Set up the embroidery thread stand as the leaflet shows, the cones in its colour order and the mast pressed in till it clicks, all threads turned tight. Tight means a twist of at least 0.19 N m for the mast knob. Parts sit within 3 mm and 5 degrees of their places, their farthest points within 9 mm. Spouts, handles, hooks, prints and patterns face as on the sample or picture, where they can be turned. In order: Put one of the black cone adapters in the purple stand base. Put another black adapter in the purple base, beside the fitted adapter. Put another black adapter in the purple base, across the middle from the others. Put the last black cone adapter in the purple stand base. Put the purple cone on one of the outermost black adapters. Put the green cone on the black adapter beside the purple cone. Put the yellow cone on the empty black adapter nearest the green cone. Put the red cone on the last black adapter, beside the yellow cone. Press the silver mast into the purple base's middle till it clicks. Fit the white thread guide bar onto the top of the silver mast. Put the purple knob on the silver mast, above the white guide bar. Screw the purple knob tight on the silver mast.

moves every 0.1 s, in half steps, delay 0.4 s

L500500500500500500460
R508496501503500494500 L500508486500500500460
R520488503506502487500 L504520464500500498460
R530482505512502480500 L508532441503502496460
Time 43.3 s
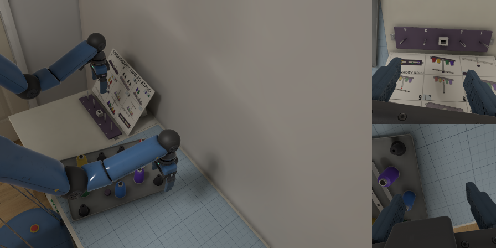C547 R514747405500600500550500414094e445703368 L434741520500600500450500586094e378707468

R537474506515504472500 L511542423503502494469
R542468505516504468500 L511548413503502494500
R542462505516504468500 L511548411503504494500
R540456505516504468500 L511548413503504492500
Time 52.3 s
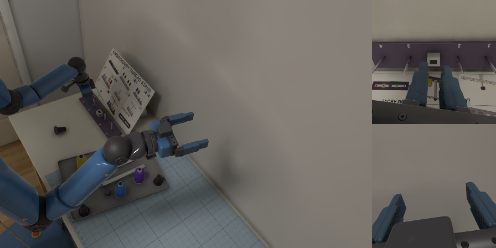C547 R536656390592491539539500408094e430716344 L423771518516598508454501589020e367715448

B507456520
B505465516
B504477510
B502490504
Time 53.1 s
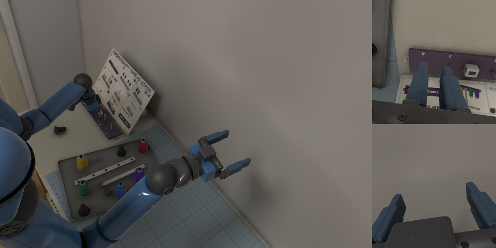C547 R560657380587492548548501412094e457716325 L433770496514598510445500584020e383715422

hold
hold
hold
hold
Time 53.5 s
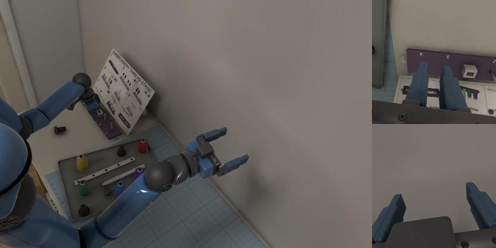C547 R558656382587491548548500412094e457716325 L432771497515598509445500584020e383715422

hold
L485504504496482501523
L475508502491462503500
L471512501487446504500
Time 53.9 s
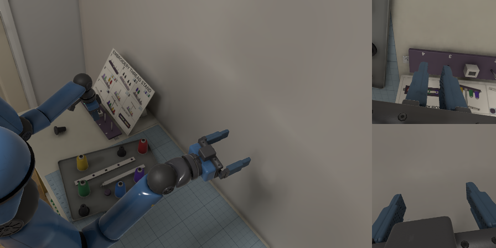C547 R560657380587492548548500412094e457716325 L433770496514598510445500584020e384715422

L469512503485436506500
L469512503486430508500
L469510505488428508500
L469510503490430509500
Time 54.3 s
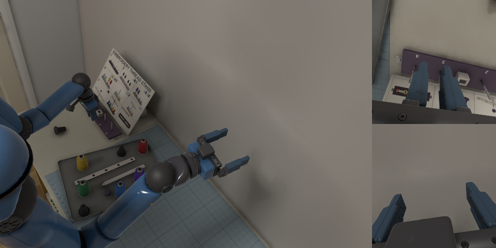C547 R559656381587491548548500412094e457716325 L429772497512599508430503571020e383715422

L471510501490430510500
L471510501492430513500
L473508502494430513500
L475508502496430513500
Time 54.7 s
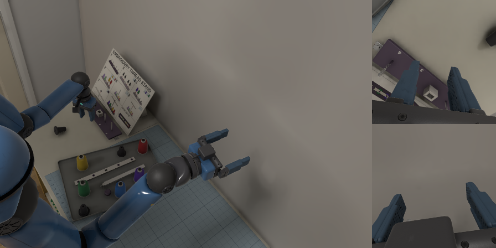C547 R559657381587492548548500412094e457716325 L422775498504600502403503526043e384714425

L475510502496428513500
L473508502497428516500
L473508504499430518500
L473508502501432518500
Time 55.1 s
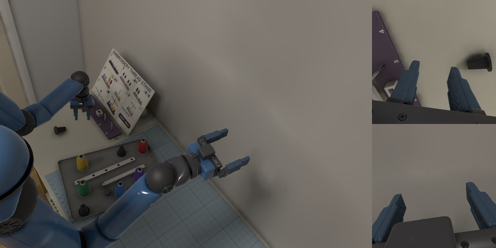C547 R559656381587491548548500412094e457716325 L416777498495600496404494473043e384713428

L473508502503430519500
L473510502505430519500
L475510502506432521500
L473510502506432523500
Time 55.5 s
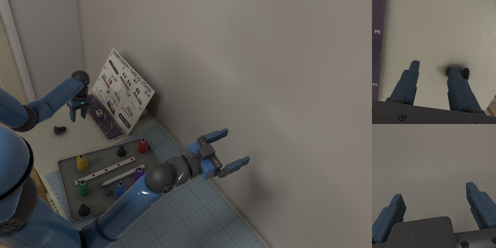C547 R559656381587491548548500412094e457716325 L410779498487599489433483428043e385711432

L471510501508432524500
L471510501510432524500
L469512501510434524500
L469514501512436524500
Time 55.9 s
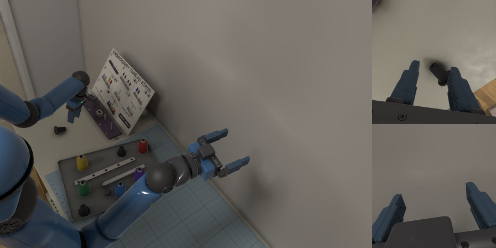C547 R559656381587491548548500412094e457716325 L405781499479596483481479404043e386710436

L469516501512442524500
L474518500511456520500
L480518499508470514500
L489512496503484507500
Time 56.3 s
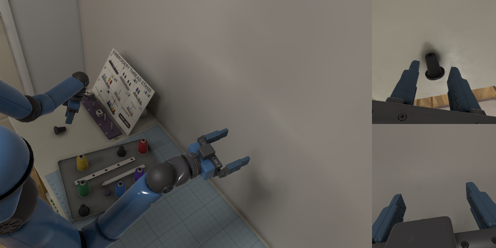C547 R559656381587491548548500412094e457716325 L397784499471593477540490409043e387707441

hold
hold
hold
hold
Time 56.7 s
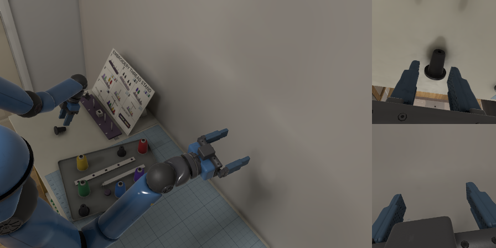C547 R559656381587491548548500412094e457716325 L393788499467591474561500421043e387705444

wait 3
L500512488
L499526480502500500500
L493534481
L488536486
L488534490
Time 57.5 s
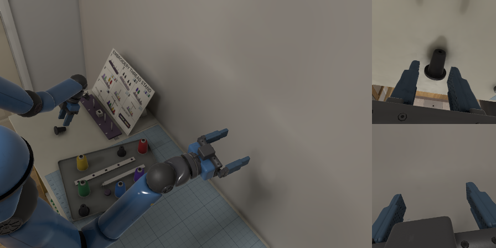C547 R559656381587491548548500412094e457716325 L393788498467591474562500421043e387705444

L491526492
L494514497
hold
hold
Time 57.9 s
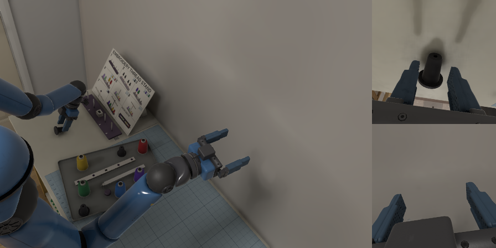C547 R559656381587491548548500412094e457716325 L391795495466591474562501421043e386706443

hold
L500500498500500500476
hold
hold
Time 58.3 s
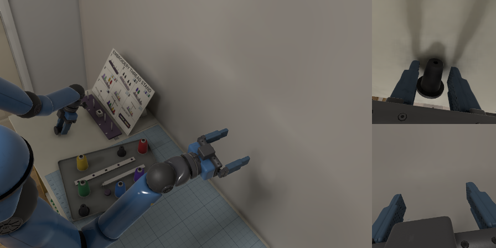C547 R559656381587491548548500412094e457716325 L390799494466591474562501421043e386706443

hold
hold
hold
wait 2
L500484500500500500490
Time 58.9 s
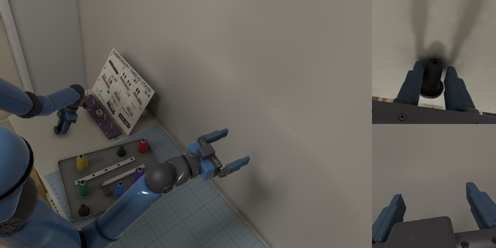C547 R559656381587491548548500412094e457716325 L390799494466591474562501421027e386706443

L500460502
L498432500
L498408500
L498406498
L500422498
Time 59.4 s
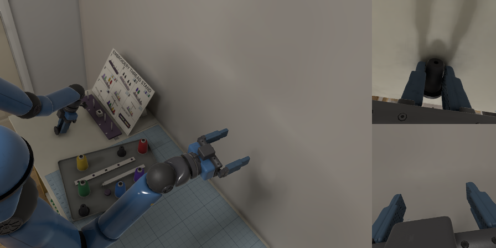C547 R559656381587491548548500412094e457716325 L390797494467591474562501421027e386706442

L500450500
L500478502
hold
hold
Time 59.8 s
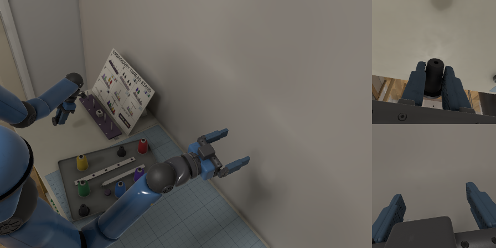C547 R559656381587491548548500412094e457716325 L390778494467591475562501421027e383711434

L500500498
R500504498 L500504498
R500516498e500518500 L500518498e500518500
R500534500e500536500 L500534500e500536500
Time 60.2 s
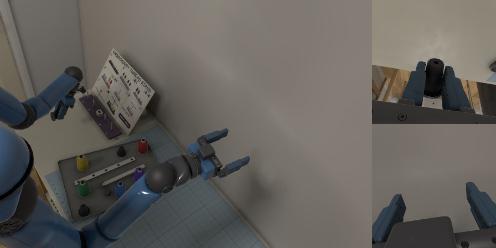C547 R559656381587491548548500412094e457716325 L390773494466591474562501421027e383711434

R500546502e498544500 L500544500e500544500
R500548502e494544497 L500548502e500542500
R500546500e496542497 L500548502e500540500
R498538498e502540500 L500536500e500540500
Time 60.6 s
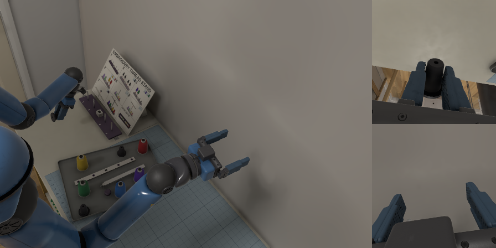C547 R559659381587491548548500412094e457720325 L390776494467591474562501421027e383715434

R498522498e508532503 L500520498e498536498
hold
hold
hold
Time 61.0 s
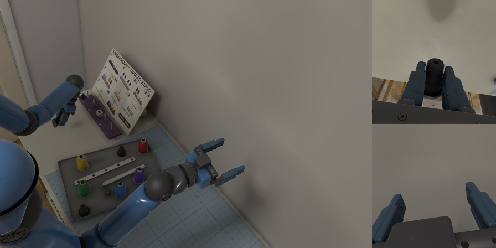C547 R559670381587492548548500412094e456729324 L390787494466591474562501421027e383724434

hold
hold
L506492511506498491500
L517486521513496484500
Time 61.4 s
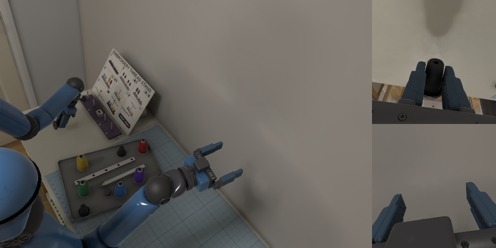C547 R559671381587491548548500412094e457731325 L390788494466591474562501421027e383726434

L522482528518496479500
L523480530523494473500
L525478533523492471500
L523480532523492471500
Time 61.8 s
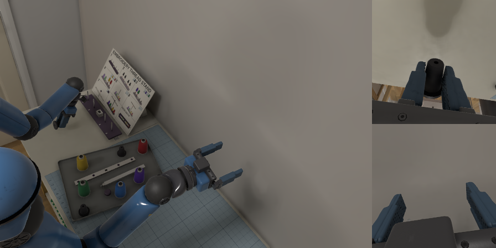C547 R559672381587491548548500412094e457731325 L391788495469592476562500422027e383726434

L523484530525494472500
L523484530527494472500
L522484528527492472500
L522484528525492474500
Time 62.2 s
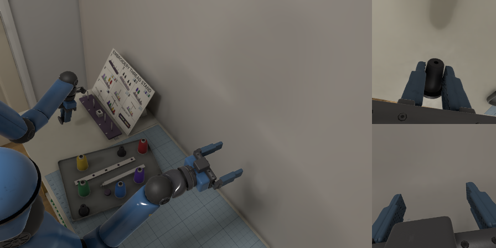C547 R559672381587491548548500412094e457731325 L396784501488599490566500425027e380728431

L521484530527494474500
L521484530527494474500
L519486530527492474500
L519486530527492474500
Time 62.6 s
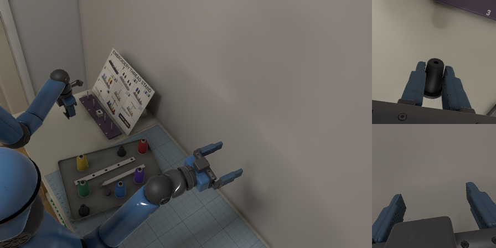C547 R559672381587491548548500412094e457731325 L401780508509599509570500428027e377730425

L522486528529494474500
L520486528529494474500
L519488530528492476500
L519488532530492477500
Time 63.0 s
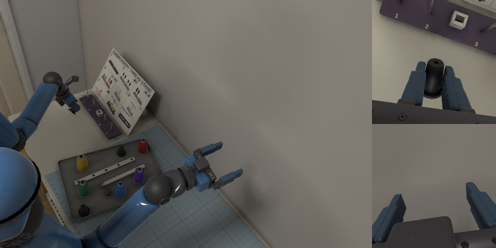C547 R559672381587491548548500412094e457731325 L406776516528590532574500433027e374732418

L519488530530494477500
L521488530530494477500
L521490532530494477500
L521492532530494477500
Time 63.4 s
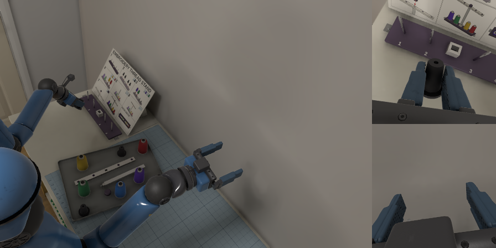C547 R559671381587491548548500412094e457731325 L410774521540577549577500437027e373733414

L521492532530492477500
L521494532530492479500
L517496529525494484500
L514500525520496487500
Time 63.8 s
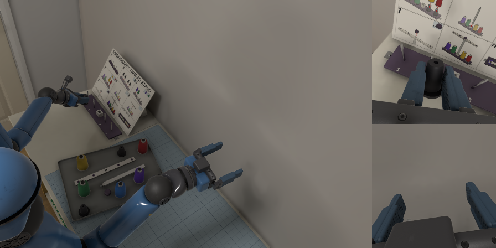C547 R559672381587491548548500412094e457731325 L415771529550553569581500441027e372733410

L512502522518496487500
L511508516516496489500
L508512514514498492500
L501510508509498495500
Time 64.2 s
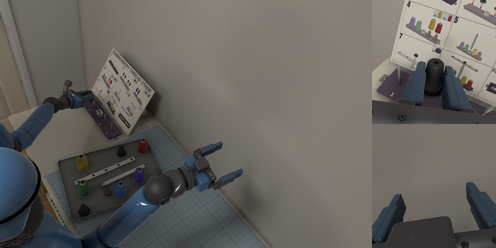C547 R559672381587491548548500412094e457731325 L419770535552532579583500445027e373733412

L500502502502498498500
hold
hold
L500504498500500502500
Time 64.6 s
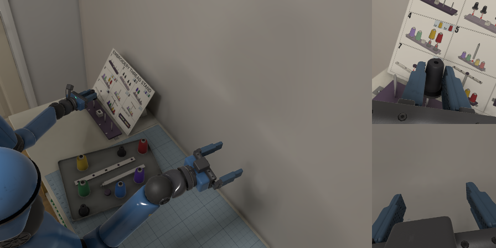C547 R559672381587491548548500412094e457731325 L421773539552518583585500447027e375732418

L500512498
L502518498
L502524498
L500534500
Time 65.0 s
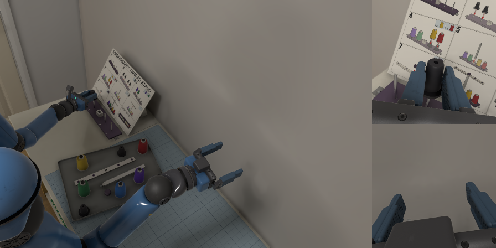C547 R559672381587491548548500412094e457731325 L421773539552517584585500448027e375732418

L500544498
L500550498
L498552498
L498546498
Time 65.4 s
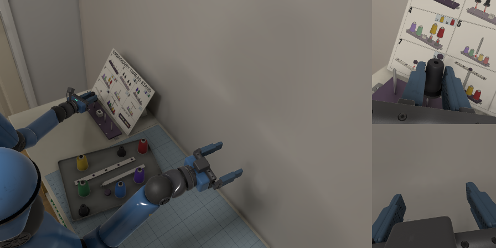C547 R559672381587491548548500412094e457731325 L421777539551518584585501448027e375731420

L498536500
L498518498
hold
hold
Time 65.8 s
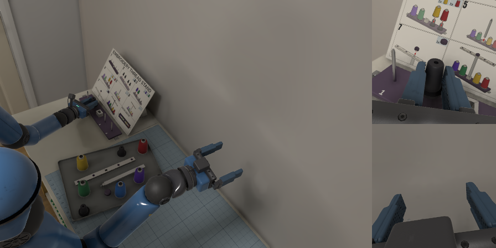C547 R559672381587492548548500412094e457731325 L422788539551518584585501448027e377728430

L498502498500500500510
hold
hold
hold
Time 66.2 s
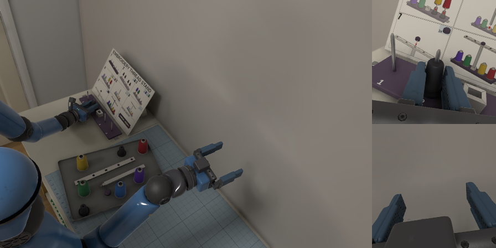C547 R559672381587492548548500412094e457731325 L422792539551518584585501448027e378727432

L500500500
hold
L500494500
L500474500
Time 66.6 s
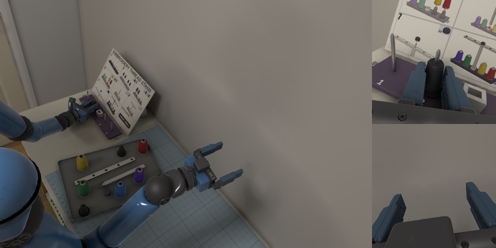C547 R559672381587491548548500412094e457731325 L421792539551518584585501448037e378727433

L502452498
L506444489497502504500
L510446479495504505500
L512450476495504505505
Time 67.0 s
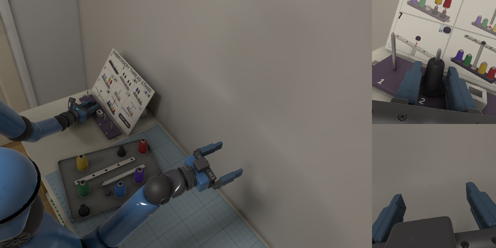C547 R559672381587491548548500412094e457731325 L421792539551518584585501448037e378727432

L518464467495506507500
L526482456492508509500
L529490450490508510500
L530494444487508514500
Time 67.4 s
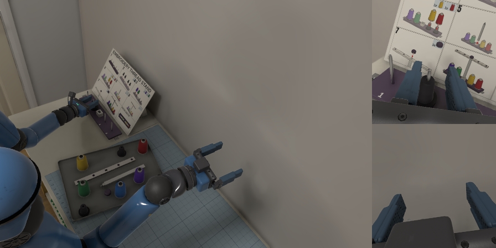C547 R559672381587491548548500412094e457731325 L423781537552521583584502446037e375731420

L536502433485512516500
L539508427485514518500
L539510424482516519500
L540512422480518521500
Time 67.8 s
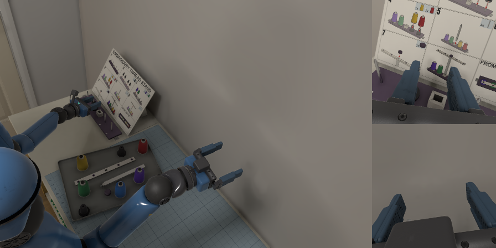C547 R559672381587491548548500412094e457731325 L429775527555531578581505441042e373734407

L540512420480518523500
L542512420480520521500
L542510418479520519500
L543510416479520519500
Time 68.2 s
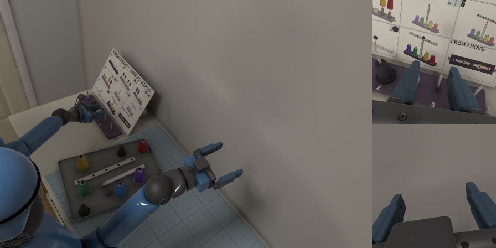C547 R559672381587491548548500412094e457731325 L437777510557548567573508432042e371734399

L543512412481522519500
L546512410481522519500
L548514411481520517500
L548514419484518513500
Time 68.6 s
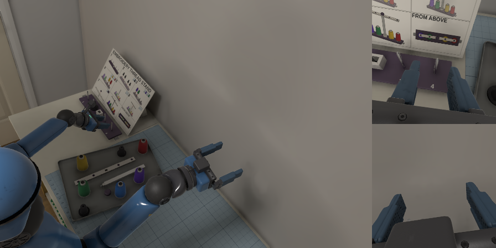C547 R559672381587491548548500412094e457731325 L445779495557564552563507423042e369734397

L543518440488514508500
L532520467493508505500
L516512487496504501500
L505504495
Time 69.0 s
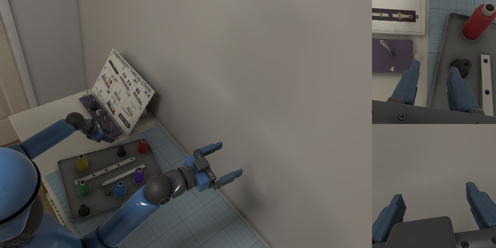C547 R559672381587491548548500412094e457731325 L455782475553578534550504413042e369734397

hold
hold
L508512503
L517526509
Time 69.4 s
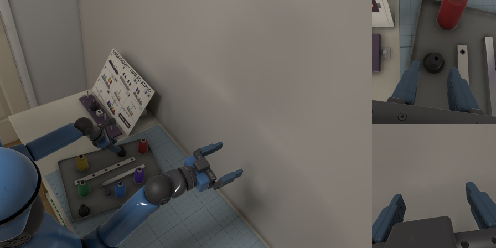C547 R559672381587492548548500412094e457731325 L462785467552582525544500410042e371734400

L521530510
L519528509
L515524509
L511518506
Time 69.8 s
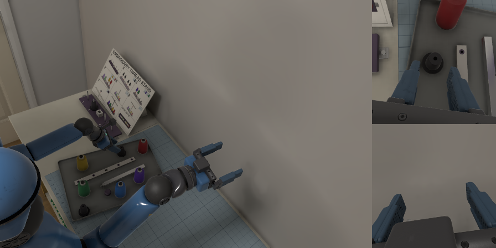C547 R559671381587491548548500412094e457731325 L463786467552582525543500410042e372734400

L506510501
hold
hold
hold
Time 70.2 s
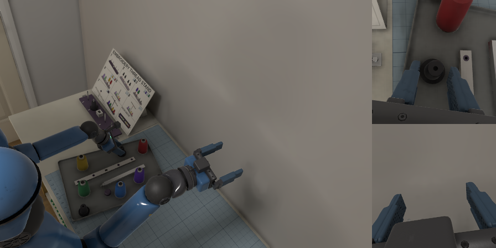C547 R559672381587492548548500412094e457731325 L467793469552582525543500410042e376734403

L500498500500500500478
hold
hold
hold
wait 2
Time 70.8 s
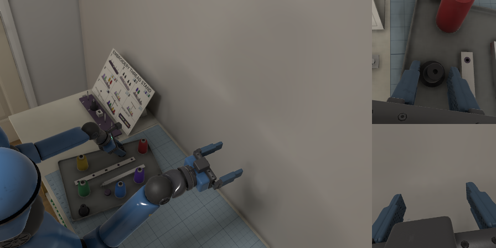C547 R559672381587491548548500412094e457731325 L468794469552582525543500410042e377734404

L497488504
L495468505500500500492
L486450520500498500500
L470442546500494500500
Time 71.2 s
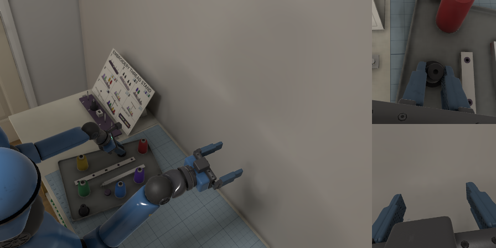C547 R559672381587491548548500412094e457731325 L468794469552582525543500410025e377734404

L457440564500492500500
L451442571500492500500
L448448576500492500500
L448454576500490502500
